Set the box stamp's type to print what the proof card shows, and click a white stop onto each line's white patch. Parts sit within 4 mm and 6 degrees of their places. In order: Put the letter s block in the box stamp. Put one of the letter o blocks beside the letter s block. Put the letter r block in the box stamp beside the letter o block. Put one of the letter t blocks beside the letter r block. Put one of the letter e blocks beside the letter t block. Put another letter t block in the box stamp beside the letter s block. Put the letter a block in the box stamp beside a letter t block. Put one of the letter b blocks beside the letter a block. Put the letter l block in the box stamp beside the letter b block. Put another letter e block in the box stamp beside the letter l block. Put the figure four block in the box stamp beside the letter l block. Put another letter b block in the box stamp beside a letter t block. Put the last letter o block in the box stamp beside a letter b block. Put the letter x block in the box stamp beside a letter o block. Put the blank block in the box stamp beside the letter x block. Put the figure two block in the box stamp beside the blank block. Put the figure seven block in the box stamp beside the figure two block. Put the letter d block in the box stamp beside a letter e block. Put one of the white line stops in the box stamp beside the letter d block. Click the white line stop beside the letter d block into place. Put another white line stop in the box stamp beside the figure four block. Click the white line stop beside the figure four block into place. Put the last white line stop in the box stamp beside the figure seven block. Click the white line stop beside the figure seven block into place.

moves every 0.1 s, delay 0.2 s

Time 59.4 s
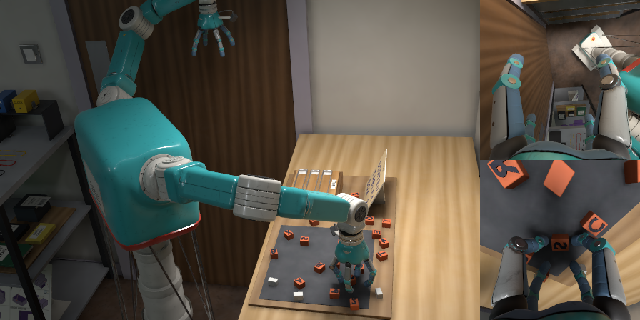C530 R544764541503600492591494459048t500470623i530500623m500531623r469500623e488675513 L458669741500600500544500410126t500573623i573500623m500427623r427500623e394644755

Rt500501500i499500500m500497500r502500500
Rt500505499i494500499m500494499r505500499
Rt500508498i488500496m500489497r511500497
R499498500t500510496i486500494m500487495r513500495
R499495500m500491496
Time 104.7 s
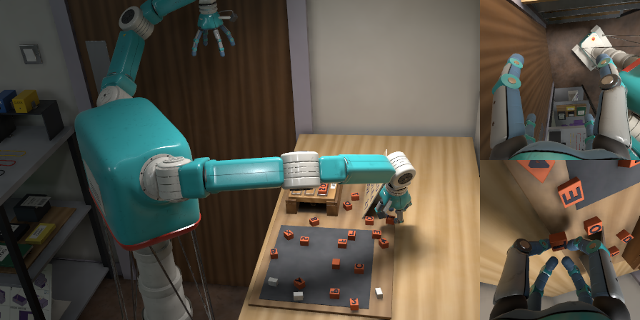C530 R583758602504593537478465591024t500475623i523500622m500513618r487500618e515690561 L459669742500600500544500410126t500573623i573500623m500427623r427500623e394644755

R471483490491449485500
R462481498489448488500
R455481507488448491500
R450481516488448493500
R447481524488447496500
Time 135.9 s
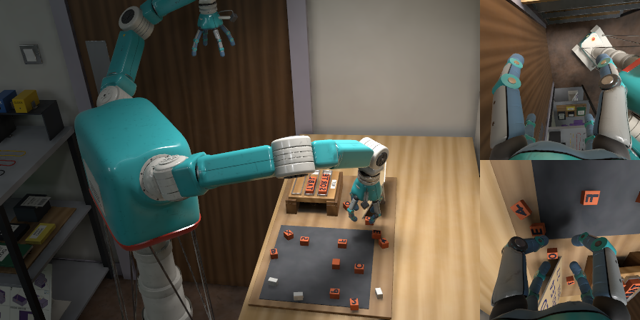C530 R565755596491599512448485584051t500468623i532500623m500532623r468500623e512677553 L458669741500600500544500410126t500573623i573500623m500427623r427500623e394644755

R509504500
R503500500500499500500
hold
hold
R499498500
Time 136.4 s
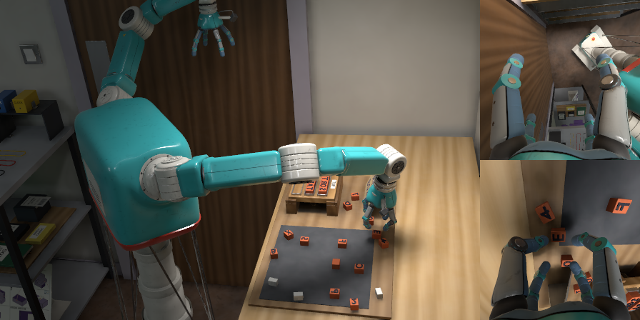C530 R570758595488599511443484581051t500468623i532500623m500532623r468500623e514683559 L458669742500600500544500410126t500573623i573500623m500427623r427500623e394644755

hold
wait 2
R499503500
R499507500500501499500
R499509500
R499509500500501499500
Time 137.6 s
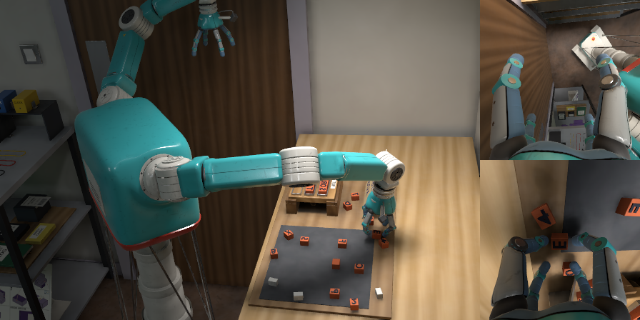C530 R570764596490599511444485582047t500470623i531500623m500531623r470500623e514686559 L459669742500600500544500410126t500573623i573500623m500427623r427500623e394644755

Rt500501500i499500500m500499500r501500500
Rt500506499i494500499m500494499r506500499
Rt500509497i488500496m500489496r512500496
Rt500510496i486500495m500487495r513500495
R500496500500500501500t500508497
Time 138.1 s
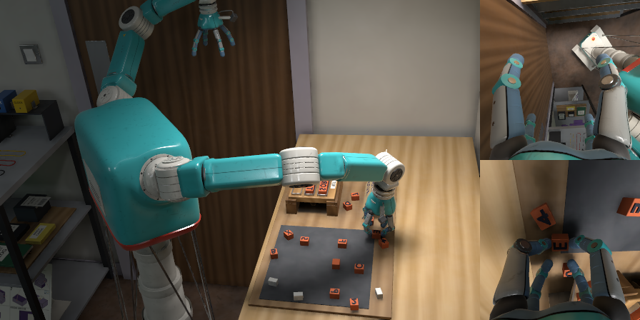C530 R569764596490599511444485582036t500475623i525500623m500525623r475500623e514686559 L459669742500600500544500410126t500573623i573500623m500427623r427500623e394644755

R500492500t500509497
R499489500
R497485499500498500500t500508497m500499500r501500500
R491483497502488498500
R484481496504476496500
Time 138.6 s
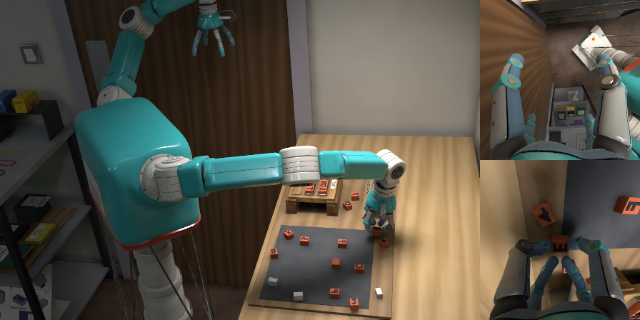C530 R570762596489599511444485582021t500478623i523500622m500512618r488500618e514685559 L459669742500600500544500410126t500573623i573500623m500427623r427500623e394644755

R478480500504464494500
R474479507504456493500
R472480517502451493500e494481492
R472480526500447494500
R472481534499446495500
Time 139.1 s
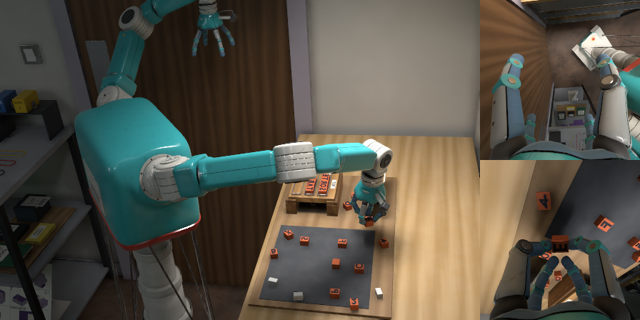C530 R559751598492599510406489534021t500478623i523500622m500512618r488500618e510674549 L458669741500600500544500410126t500573623i573500623m500427623r427500623e394644755

R471482539498446496500
R471483543496446498500
R471485546495447500500
R472487548495447501500e502497546
R474489547494447503500e499498550
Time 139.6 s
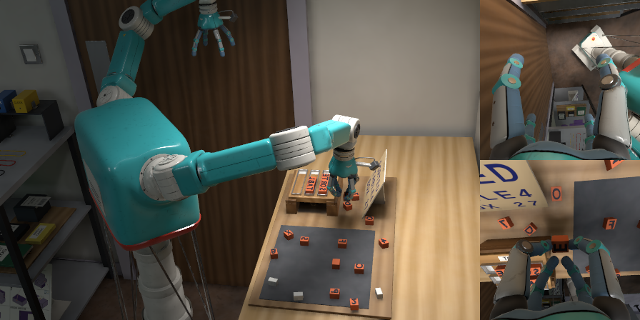C530 R546743616495600500416495446021t500478623i523500622m500512618r488500618e511670558 L458669741500600500544500410126t500573623i573500623m500427623r427500623e394644755

R476491545493447505500e496502552
R479495541494447507500
R482499535494451508500
R486503528494458508500
R491507518495468508500
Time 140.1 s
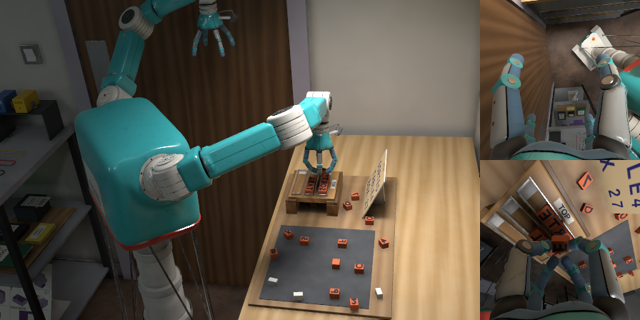C530 R534738641495598483502483401021t500478623i523500622m500512618r488500618e511671584 L458669742500600500544500410126t500573623i573500623m500427623r427500623e394644755

R496509509497479506500
R499505503499490503500
hold
hold
R499499500500500499500
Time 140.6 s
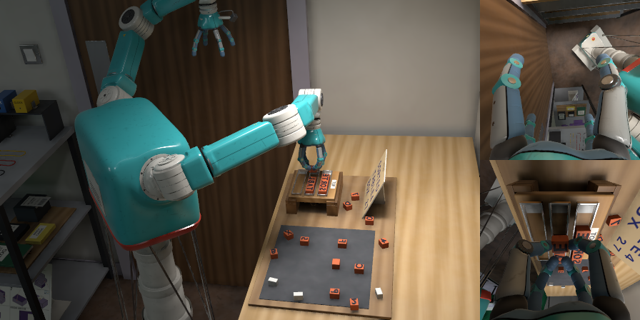C530 R530742650495596473553480417021t500478623i523500622m500512618r488500618e508677598 L459669742500600500544500410126t500573623i573500623m500427623r427500623e394644755

hold
R499499499500500500500
hold
hold
R499499501500501500500
R499500502500502500500
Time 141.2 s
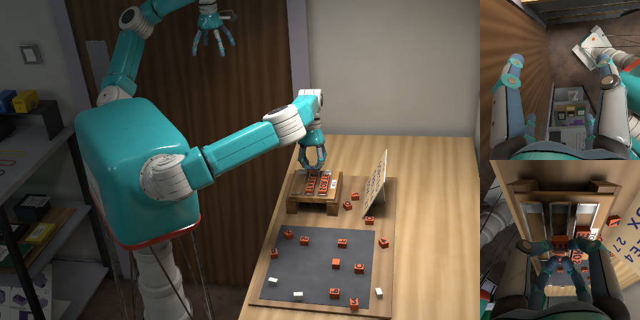C530 R530742650495596473553479418021t500478623i523500622m500512618r488500618e508677598 L459669742500600500544500410126t500573623i573500623m500427623r427500623e394644755

R499503502501502500500
R499505501501502500500
R499507500
R499508500
R499507499
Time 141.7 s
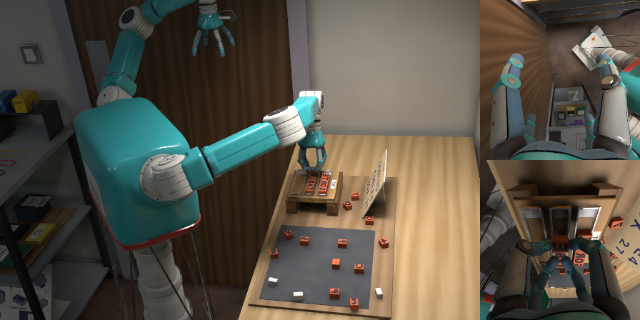C530 R530744651494596474550480416021t500478623i523500622m500512618r488500618e508678598 L459669742500600500544500410126t500573623i573500623m500427623r427500623e394644755

R499505498
R499504497
R499503498
hold
hold
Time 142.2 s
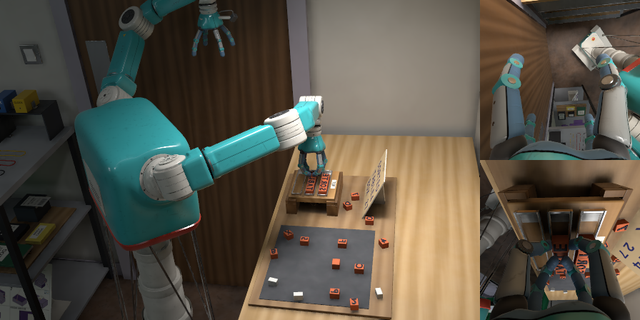C530 R530749651494596474550480416021t500478623i523500622m500512618r488500618e509680598 L459669742500600500544500410126t500573623i573500623m500427623r427500623e394644755

hold
R499497498t500504498i494500498
Rt500501500i499500500
Rt500499500i501500500m500502500r498500500
R499498499t500497500i502500500m500503500r497500500
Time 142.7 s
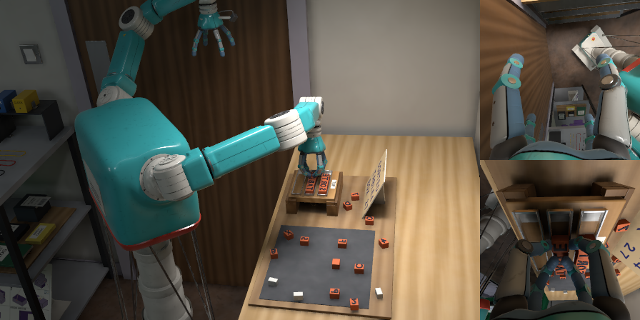C530 R530748650494596474550480416022t500477623i524500623m500512618r488500618e509680598 L459669742500600500544500410126t500573623i573500623m500427623r427500623e394644755

R499496499t500496500i503500500m500505501r495500501
R499493499
R499490500i502500500
R500487498500501500500t500498500i503500500m500508502r492500502
R508481490502505498500t500495500i504500500m500512503r487500503
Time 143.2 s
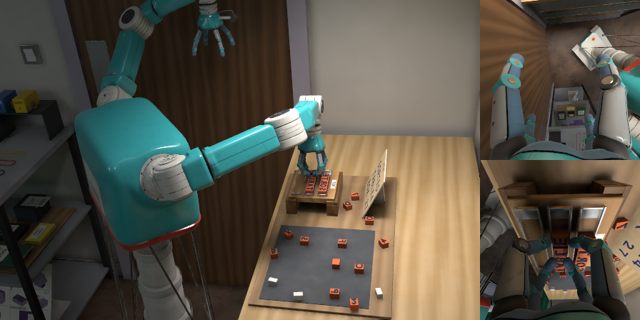C530 R530746650494596474550480416030t500473623i528500623m500516619r484500619e509679597 L459669742500600500544500410126t500573623i573500623m500427623r427500623e394644755

R516478480503510497500i504500500m500513503r487500503
R523484467504516496500m500510503r490500503
R528494456505520496500m500506502
R532503446505523496500r497500501e508495449
R533510440504526496500m500502500r498500500
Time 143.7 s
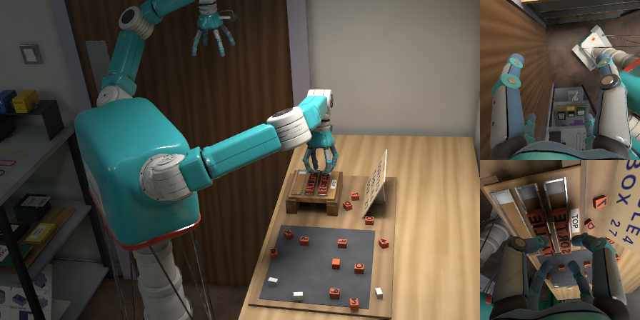C530 R537739639495598480533482407048t500468623i532500623m500529622r470500623e511674587 L458669742500600500544500410126t500573623i573500623m500427623r427500623e394644755

R532514439504527497500
R532517440504527498500m500501500
R532520441504526498500
R530521442503524499500
R527521446502522500500
